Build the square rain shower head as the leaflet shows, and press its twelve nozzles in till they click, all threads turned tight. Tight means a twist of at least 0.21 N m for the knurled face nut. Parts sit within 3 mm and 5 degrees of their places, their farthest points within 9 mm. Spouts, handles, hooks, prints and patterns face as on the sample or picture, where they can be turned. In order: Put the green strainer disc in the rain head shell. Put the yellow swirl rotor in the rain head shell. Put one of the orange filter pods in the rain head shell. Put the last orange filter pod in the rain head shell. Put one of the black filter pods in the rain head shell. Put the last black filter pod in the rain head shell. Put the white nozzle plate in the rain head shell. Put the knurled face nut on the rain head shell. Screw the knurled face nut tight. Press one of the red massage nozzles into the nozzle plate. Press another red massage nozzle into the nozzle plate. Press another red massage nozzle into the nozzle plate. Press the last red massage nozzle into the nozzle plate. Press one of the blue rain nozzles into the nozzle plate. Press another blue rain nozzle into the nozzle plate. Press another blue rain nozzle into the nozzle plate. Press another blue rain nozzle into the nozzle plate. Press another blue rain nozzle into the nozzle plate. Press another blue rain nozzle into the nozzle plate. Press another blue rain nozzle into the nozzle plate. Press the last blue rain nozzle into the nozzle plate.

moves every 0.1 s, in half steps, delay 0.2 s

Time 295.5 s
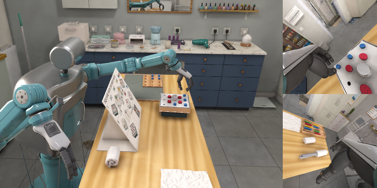C526 R440631393500600500570500428096t515488623i521606624m504606625e370632416 L566660593500600500401500513021t515471624i524434625m506435625e484637630

L470504605500488500500e463508576
L470510605500488500500e459508574
L470510605500488500500
L470512605501488502500
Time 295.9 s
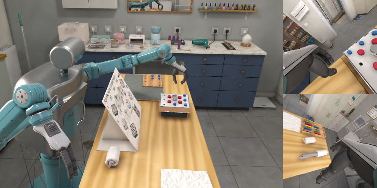C526 R440631393500600500570500428096t515488623i521606624m504606625e370632416 L560658613500600500400500506022t515472625i524434625m506435625e478637644

L470512605501488502500
L471512602500490500500
L472512604500490500500
L470512605500488500500
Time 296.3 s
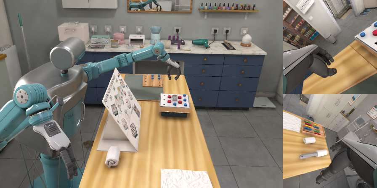C526 R440631393500600500570500428096t515488623i521606624m504606625e370632416 L554660635500600500400500497022t515472625i524434625m506435625e468639658

L470512605500488500500
L471512602500488500500
L472512604501488502500
L470514605501488502500
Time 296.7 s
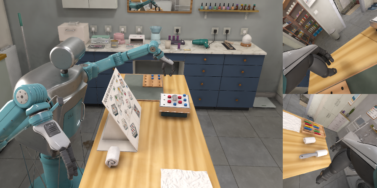C526 R440631393500600500570500428096t515488623i521606624m504606625e370632416 L547663657501600500401500489022t515472625i524434625m506435625e458640667

L471520602500488500500
L471528599500488500500
L475536586500490500500
L480542569502492499500
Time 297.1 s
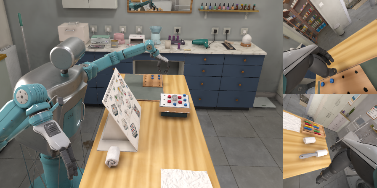C526 R440631393500600500570500428096t515488623i521606624m504606625e370632416 L541666679500600500402500480022t515472625i524434625m506435625e450641673

L487542546
L493540525500498500500
L497530511
L498518504
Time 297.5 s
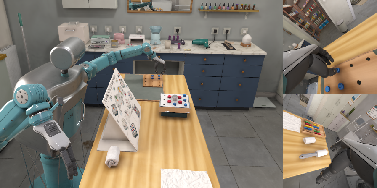C526 R440631393500600500570500428096t515488623i521606624m504606625e370632416 L537675692500600500403500475022t515472625i524434625m506435625e444641675

hold
L500502500
hold
hold
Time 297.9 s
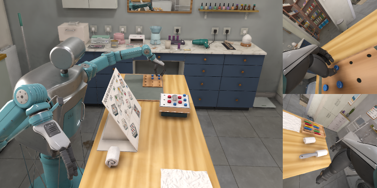C526 R440631393500600500570500428096t515488623i521606624m504606625e370632416 L537678693500600500403500475022t515472625i524434625m506435625e443641676

L499508498
L499516498
L500522500
L500522500t500496500i500502500m501502500
L500520500t500494500i500505500m501505500
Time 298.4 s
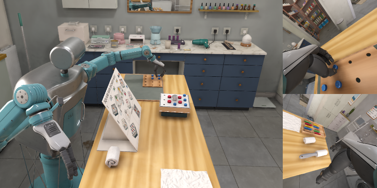C526 R440631393500600500570500428096t515488623i521606624m504606625e370632416 L537680693500600500403500475022t515472625i524434625m506435625e443642676

L500514500t500494500
Lt500494500i500505500m500505500
Lt500499500i500505500m499500500
Lt500498499i500501500m500501500
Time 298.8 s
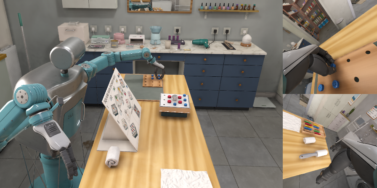C526 R440631393500600500570500428096t515488623i521606624m504606625e370632416 L537684693500600500403500475013t515467625i524438625m507438625e442642676

Lt500494498i500501499m500503499
Lt501490497i499502498m500504498
Li499503499
L500496500t501492498
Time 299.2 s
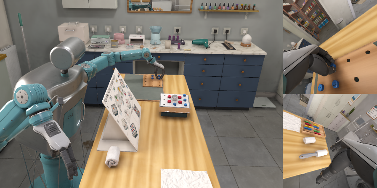C526 R440631393500600500570500428096t515488623i521606624m504606625e370632416 L537684693500600500403500475012t515466625i524439625m507439625e442642676

L500486500
L500470500i500504499m500504499
L501456497
L499442482500502500500
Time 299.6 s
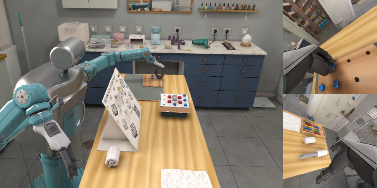C526 R440631393500600500570500428096t515488623i521606624m504606625e370632416 L537682693500600500403500475011t515465624i524439625m506439625e442642676

L500434463500506500500
L499440434500510500500
L499454409500512500500
L496468396501514502500
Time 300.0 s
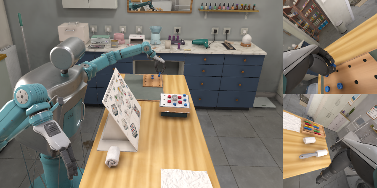C526 R440631393500600500570500428096t515488623i521606624m504606625e370632416 L537670687500600500402500478011t515465624i524439625m507439625e444641676

L496478392500514500500t500492497i499504498
L497486389498514501500t500491497i499505498m499505498e513496495
L497490389498516501500t501490497m499506498e518496492
L497488389498516501500e525494488
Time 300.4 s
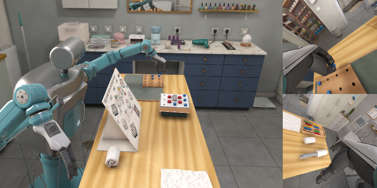C526 R440631393500600500570500428096t515488623i521606624m504606625e370632416 L536663665500600501401501487010t515465624i524440625m507439625e445640675

L497490389500516500500e531500482
L498490388500516500500e538500478
L497492389498514501500
L497490389498514501500
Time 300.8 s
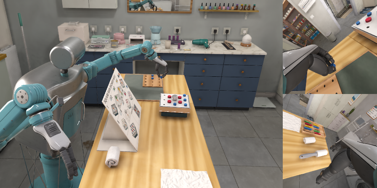C526 R440631393500600500570500428096t515488623i521606624m504606625e370632416 L536661641500600501400500499010t515465624i524440625m506440625e450640673

L497490389500516500500
L497490389500516500500t500491497m500505498
L498488391498514501500t500493498i499503499m501504498
L497488389498514501500
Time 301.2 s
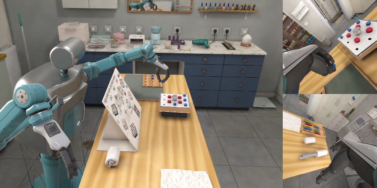C526 R440631393500600500570500428096t515488623i521606624m504606625e370632416 L535659618500600501401500510010t515465624i524440625m506440625e459640666

L497490389500516500500
L497490389500516500500e547488441
L498492391500514500500
L497494389500514500500
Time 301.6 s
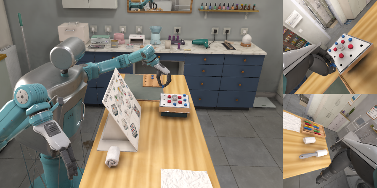C526 R440631393500600500570500428096t515488623i521606624m504606625e370632416 L534657594500600501402500521010t515465624i524440625m507439625e471639655

L496500392498514501500
L497510403499514498500
L498522423499512498500
L499536454
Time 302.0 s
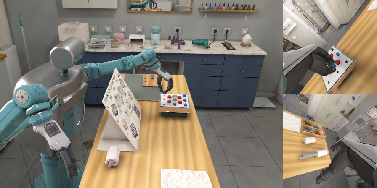C526 R440631393500600500570500428096t515488623i521606624m504606625e370632416 L534656571500600500405499531010t515465624i524440625m507439625e480637640

L500542484
L499532498
L501518502
L500508500
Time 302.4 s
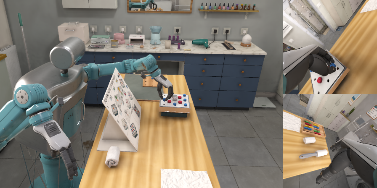C526 R440631393500600500570500428096t515488623i521606624m504606625e370632416 L533663563500600500406500535010t515465624i524440625m507439625e483640634

hold
hold
hold
L501510502t500491497i499504499m499505498
L501518502t500490497e497502506
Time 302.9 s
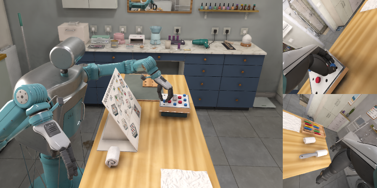C526 R440631393500600500570500428096t515488623i521606624m504606625e370632416 L533665563500600500406500535010t515465624i524440625m507439625e483642634

L500520500
L500516500i499505499
hold
Lt501489497m500506498
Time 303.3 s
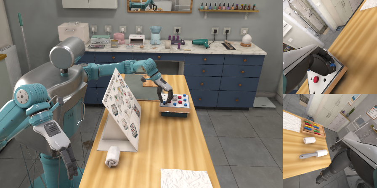C526 R440631393500600500570500428096t515488623i521606624m504606625e370632416 L533668563500600500406500535010t515465624i524440625m506440625e482642635

Lt501488496i499506498m500507497
Lt501486496
hold
L500508500t502480492i498509496m500510495
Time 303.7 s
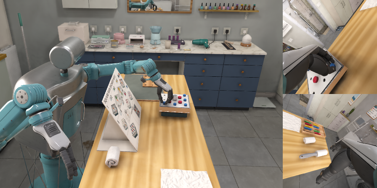C526 R440631393500600500570500428096t515488623i521606624m504606625e370632416 L533668563501600500406501535009t515465624i524440625m506440625e482643635

L500510500t502476491i498511496m499512495
L498516501t502476490
L499524503
L499532503501508502500i497511496m500512494
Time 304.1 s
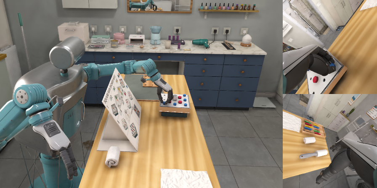C526 R440631393500600500570500428096t515488623i521606624m504606625e370632416 L533668563501600500406501535008t515464624i524441625m506440625e482643636

L500538504502524503500
L501540506502526503500t503476490i498510496m500511495
hold
L502534503504504502500
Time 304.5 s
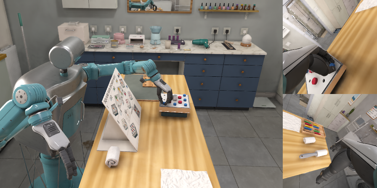C526 R439631393500600500570500428096t515488623i521606624m504606625e370632416 L533670563502600499410502544008t515464624i524441625m506440624e481644637

hold
hold
L501520502t501488496i498506498m500506498
L500506500t499500500i500501500m500501500
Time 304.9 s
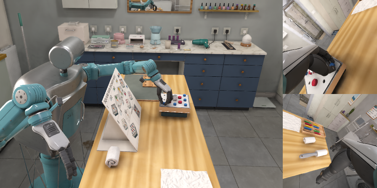C526 R439631393500600500570500428096t515488623i521606624m504606625e370632416 L533670563502600499412502547008t516463624i525440625m506440624e481645638

L500502500502502503500t500501500i500499500m500499500
Lt500501500i500498500m500498500
L500502500t500501500i500498500m500498500
L500500500t500502500i500498500m500497500
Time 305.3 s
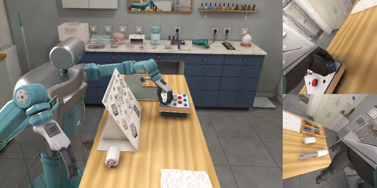C526 R440631393500600500570500428096t515488623i521606624m504606625e370632416 L533670563500600500412500548011t515465624i525439625m506439625e481644638

L500494500t500503500i500497500m500497500
L500484500i500498500
L500466500t500503500m500499500
L500454504500498500500t500503500
L498450524500494500500t500503500i499500500
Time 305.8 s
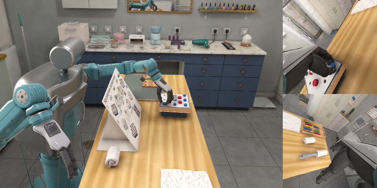C526 R440631393500600500570500428096t515488623i521606624m504606625e370632416 L533668563500600500412500548017t515468624i525435625m506435625e482644637

L496454550500492500500i499499500
L494472579500488500500t500502500e473484554
L494490598500484500500
L492502608500482500500
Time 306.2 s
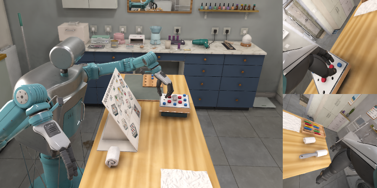C526 R440631393500600500570500428096t515488623i521606624m504606625e370632416 L533658568500600500411500545021t515471624i524435625m506435625e481640639

L493506610500482500500
L492508608501482502500
L492510608501482502500m501499500
L492510608500482500500
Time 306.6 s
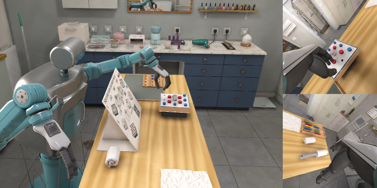C526 R440631393500600500570500428096t515488623i521606624m504606625e370632416 L531657590501600500406501533022t515472624i524434625m506435625e471640654

L492512608500482500500
L494510607500482500500
L494510607501482502500
L492510608501482502500
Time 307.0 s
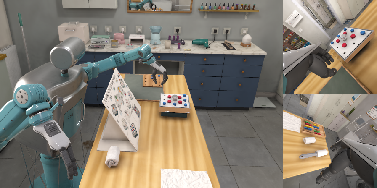C526 R440631393500600500570500428096t515488623i521606624m504606625e370632416 L530659614500600500402500521023t515472624i524434625m507434625e459641667

L492510608502482499500
L492510608502482499500
L494510607500482500500
L494510607500482500500
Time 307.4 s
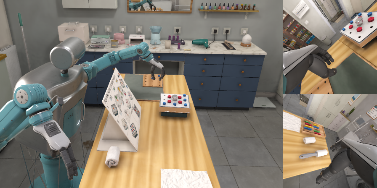C526 R440631393500600500570500428096t515488623i521606624m504606625e370632416 L528662636500600500400500508023t515472624i524434625m507434625e446640674

L492510608500482500500
L491510606500482500500
L491512606500482500500
L493518605503482501500
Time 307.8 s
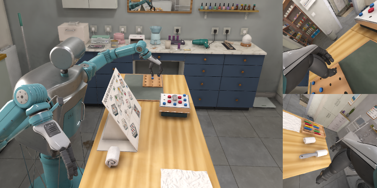C526 R440631393500600500570500428096t515488623i521606624m504606625e370632416 L526664659500600500400500494023t515472624i524434625m507434625e436639678

L494524602503484501500
L496532590502486499500e487504505
L495540572500488500500e490506503
L497542548500492500500
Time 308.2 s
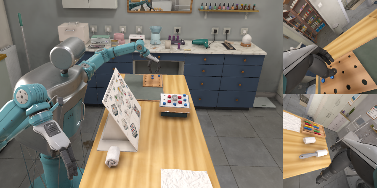C526 R440631393500600500570500428096t515488623i521606624m504606625e370632416 L525667682500600500402500482023t515472624i524434625m507434625e431638680

L497542527500494500500
L500530512
L500516504
L500508500
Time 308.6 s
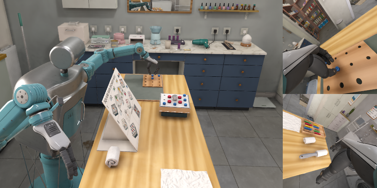C526 R440631393500600500570500428096t515488623i521606624m504606625e370632416 L524676693500600500403499475023t515472624i524434625m507434625e430638680

hold
hold
hold
L499506498
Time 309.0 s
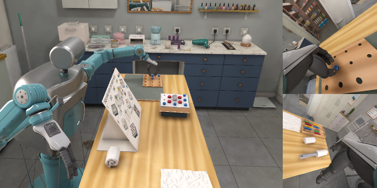C526 R440631393500600500570500428096t515488623i521606624m504606625e370632416 L524678694500600500403500475023t515472624i524434625m507434625e429638680

L499516498
L499522498
L499524498t500498500i500501500m500502500
L500520500t500496500i500503500m500504500
L500514500
